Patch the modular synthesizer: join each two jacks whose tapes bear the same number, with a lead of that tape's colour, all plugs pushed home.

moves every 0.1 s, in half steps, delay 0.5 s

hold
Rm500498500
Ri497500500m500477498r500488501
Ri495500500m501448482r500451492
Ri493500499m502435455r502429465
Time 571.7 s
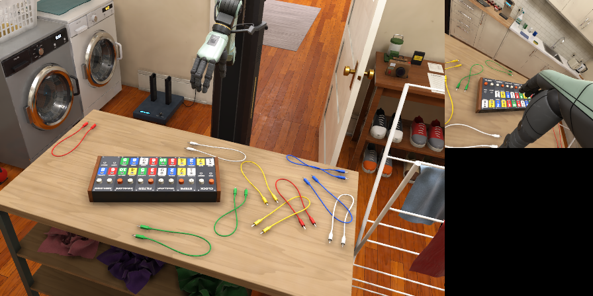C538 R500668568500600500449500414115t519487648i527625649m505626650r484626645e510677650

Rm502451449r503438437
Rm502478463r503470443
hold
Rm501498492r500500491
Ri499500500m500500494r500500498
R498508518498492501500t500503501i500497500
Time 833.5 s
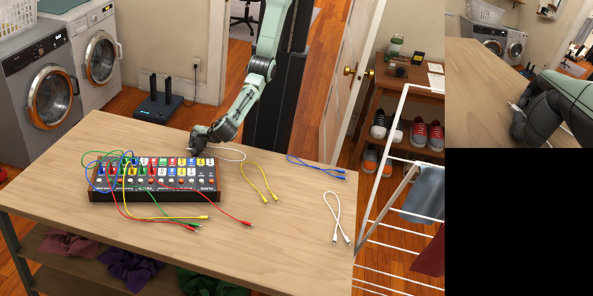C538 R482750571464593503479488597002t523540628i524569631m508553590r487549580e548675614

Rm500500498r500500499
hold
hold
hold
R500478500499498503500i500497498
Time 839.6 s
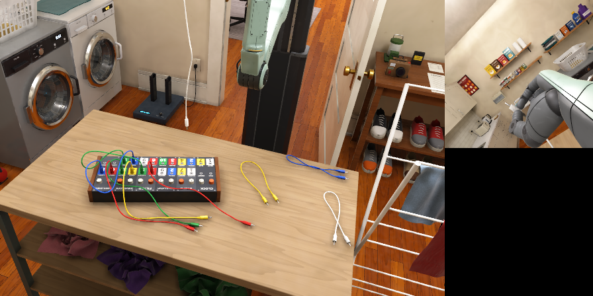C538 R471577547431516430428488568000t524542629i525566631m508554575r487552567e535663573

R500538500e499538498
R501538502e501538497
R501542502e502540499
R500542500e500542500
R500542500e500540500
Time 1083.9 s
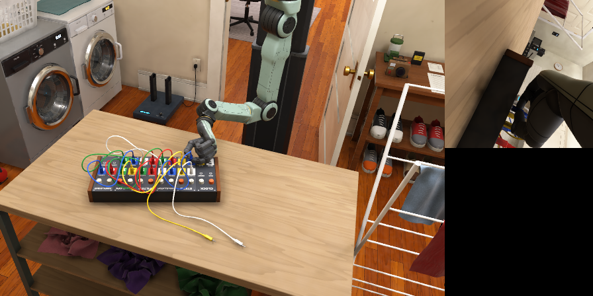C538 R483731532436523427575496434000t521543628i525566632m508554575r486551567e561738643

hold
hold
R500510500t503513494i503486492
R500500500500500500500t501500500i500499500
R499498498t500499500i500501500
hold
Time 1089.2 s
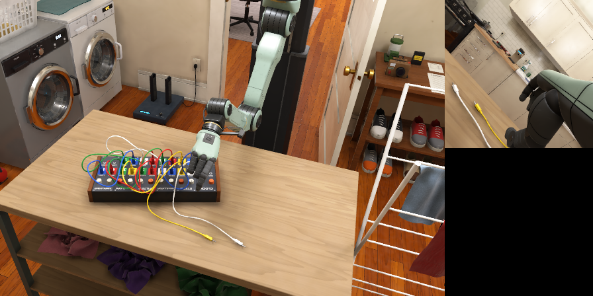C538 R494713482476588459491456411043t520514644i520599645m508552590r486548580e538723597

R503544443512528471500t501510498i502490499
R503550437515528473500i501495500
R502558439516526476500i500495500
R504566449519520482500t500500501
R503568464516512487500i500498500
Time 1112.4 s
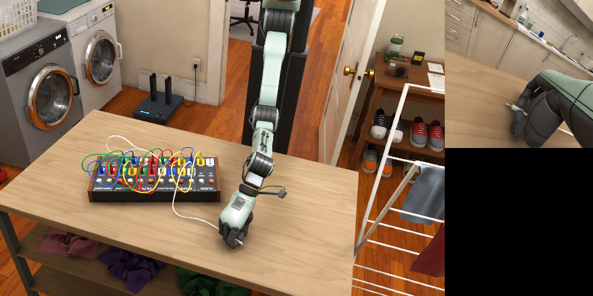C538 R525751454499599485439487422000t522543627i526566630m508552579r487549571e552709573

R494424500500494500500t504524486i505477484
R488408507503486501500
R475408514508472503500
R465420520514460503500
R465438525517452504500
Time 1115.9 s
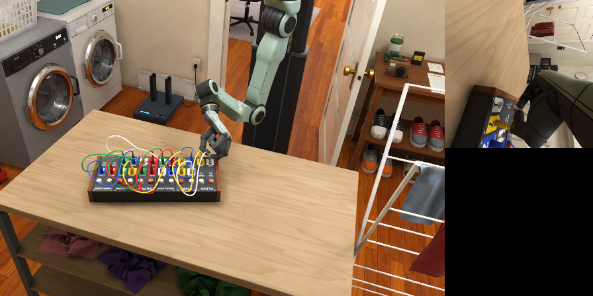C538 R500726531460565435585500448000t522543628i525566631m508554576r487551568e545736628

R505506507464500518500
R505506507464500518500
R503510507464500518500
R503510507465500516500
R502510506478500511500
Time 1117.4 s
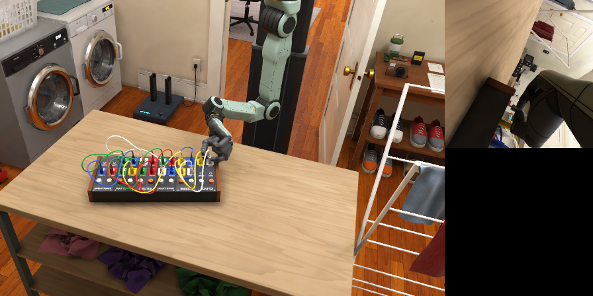C538 R500729532451524416586496449000t522543628i525566631m508554576r487551568e564738646

hold
hold
hold
hold
hold
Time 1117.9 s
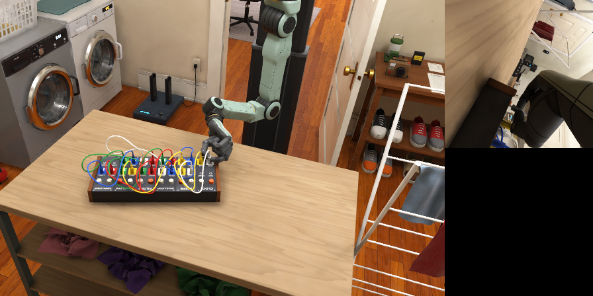C538 R500730532451524416586496449000t522543628i525566631m508554576r487551568e564738646

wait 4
R503504503
R505508507
R505512507
R503516503
R503520503i505476483
R501524504
R501522502
R500522500
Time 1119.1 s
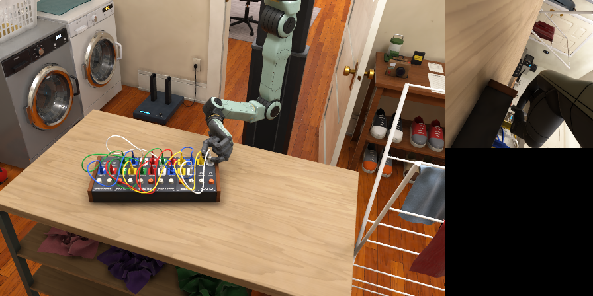C538 R500730532451524416586497448000t522543628i525566631m508554576r487551568e565738646

R500522500
hold
hold
R500510500502500499500t503512493i502487492
R502500499500500500500t501500500i500499500
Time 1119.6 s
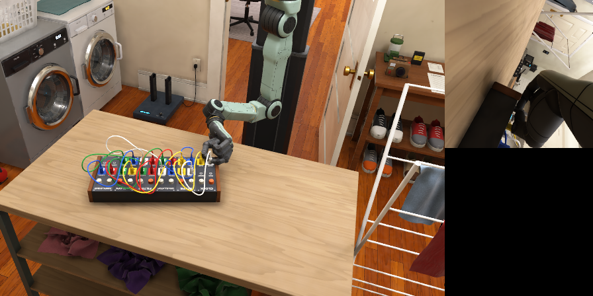C538 R500732533451523416586496448000t520544628i525566631m508554576r487551568e566738647

R502498499t500499500i500501500
R500500500
Rt500500499i500501500
Rt500499500i500501500
Rt500495500i500505500m500500501r500500501
Rt501490502i499511499m500499506r500498505
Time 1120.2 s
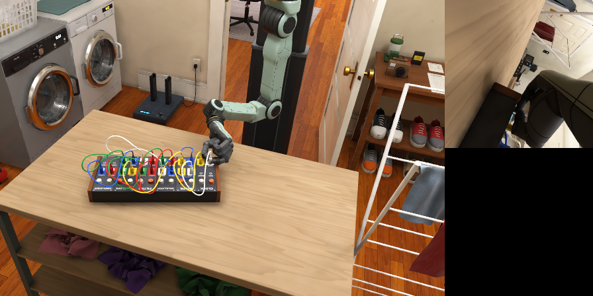C538 R501732533451523416586496448000t520542628i525566631m508554576r487551568e566738647

Rt502489502i498512499m500498509r500499506
Rt502495500i499507499m500498509r500499506
Rt501500499i499501500m500500507r500499507
Rt501499499i500502500m500501505
Rt500495500i499506500r500499504
R500498500t500491501i499509500m500500502
Rt499489505i498510503r500500501
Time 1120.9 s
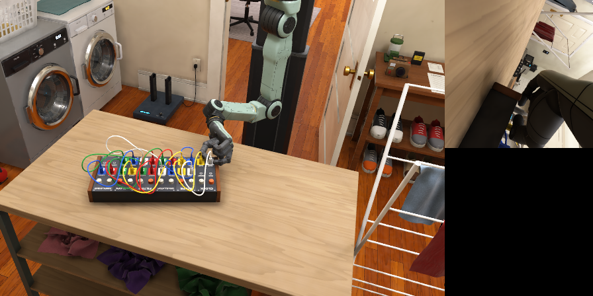C538 R501732533451523416586496448013t521533630i524577631m508553581r487550572e566738647

R500500500t496489510i498510508
Rt496489514i498509513
Rt498493510i499505509
Rt499497505i499504506
Rt499501501
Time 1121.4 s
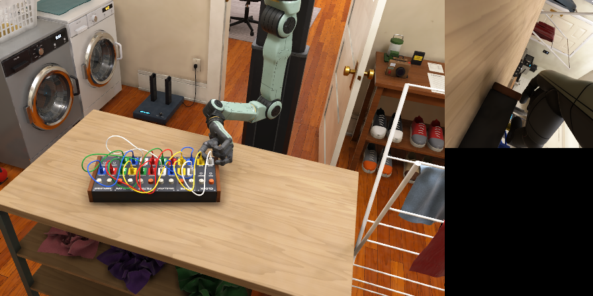C538 R501732533451523416586496448020t522529629i523583631m508553589r487549579e566738647

Rt499502500
Rt502500500
R501498502t500499500
R506492509t502498500
R511484517t501499500
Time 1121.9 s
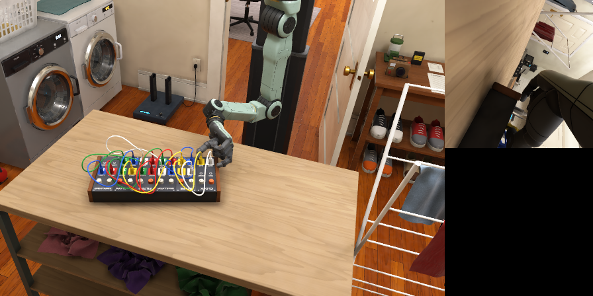C538 R501732533451523416586496448042t518514643i520597643m508552589r487549579e566738647

R513468527
R513456533502498499500
R510442537503498497500
R505434539506500493500
R496438538512498491500
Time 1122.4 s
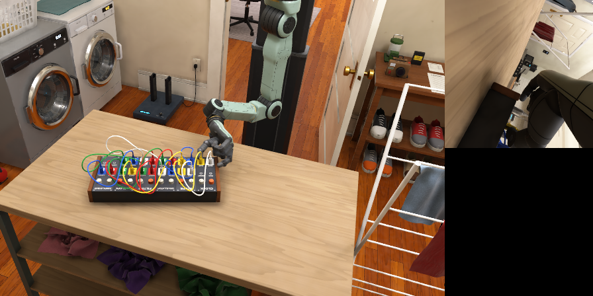C538 R501732534451523416586496448042t519514644i519599645m508552589r487549579e567738648

R489448537513496490500
R487462527512498491500
R491474516509498494500
R497486508505498496500
hold
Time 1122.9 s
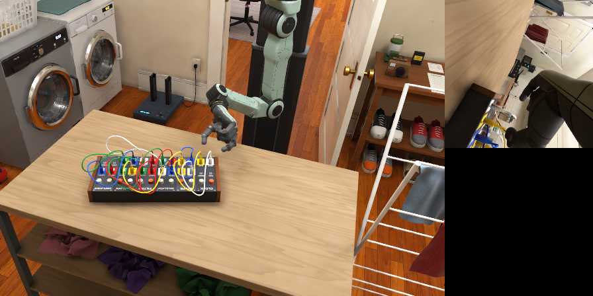C538 R504719543452527417586496449043t520514644i519599645m508552589r487549579e568738648

hold
R498490505504502500500t500502498i500498497
R494482513508502499500t501506490i501494491
R491474521512502497500t502509485i502492486
R490470523516502496500t502510488i502491489
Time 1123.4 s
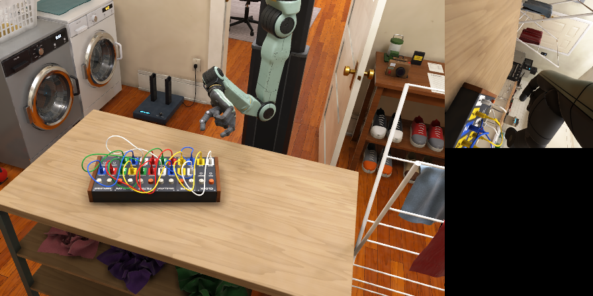C538 R502710550456537418587494451043t520514644i519599645m508552589r487549579e559738642

R490472523514502497500t501510493i502491494
R492476518510502498500t501510498i502490498
R495480515506500500500i501495499
R496484512504500500500i500495500
R497492508504502500500t500501500i500497500
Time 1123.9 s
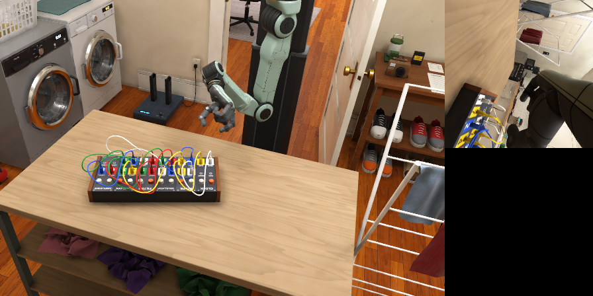C538 R501706553455542421586496449033t521520635i521592636m508552589r487549579e554738640

hold
Rt500501500
Rt500502499i501495499m500500499r500500499
Rt500500501i500500501m500500501r500500501
Rt500502499i500497499m499500500r500499500
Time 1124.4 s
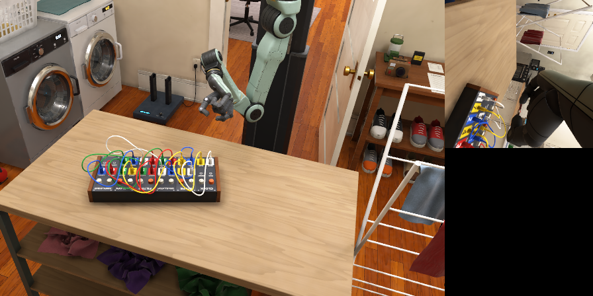C538 R499700558455549426586500448015t522532629i523581630m508552589r487549579e544736636

Rt501508497i501494497m500500497r500500497
Rt501514494i502488494
Rt501513495m500500496r500500496
Rt501508498i501494498m500500496r500500497
Rt500502500i500499500m500500496r500500497
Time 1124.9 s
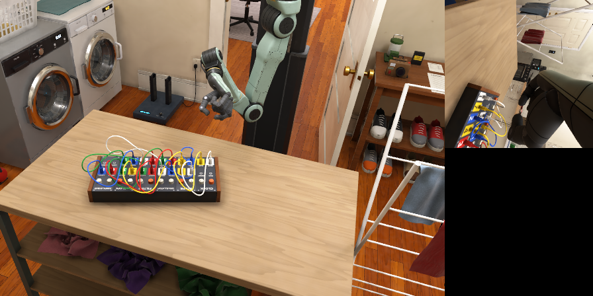C538 R499700558455550427585500448011t522534628i524576630m508552589r487549579e543736635

Rm500500496r500500497
Rm500500496r500501497
Rm500500496r500501497
Rm500500496r500501497
Rm500501497r500501497
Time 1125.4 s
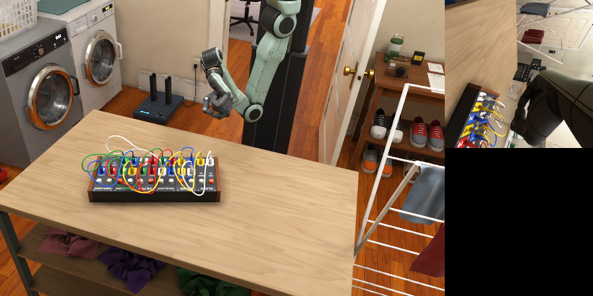C538 R499700558455550427585500448000t524548623i526566625m508552584r487548575e543736635

hold
Rm500502499r500501498
Rm500501499r500502499
hold
hold
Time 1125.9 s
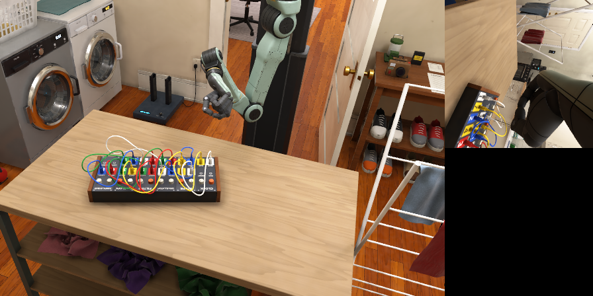C538 R499700558455550427585500448000t523548624i525566625m508552579r487549571e543736635

done
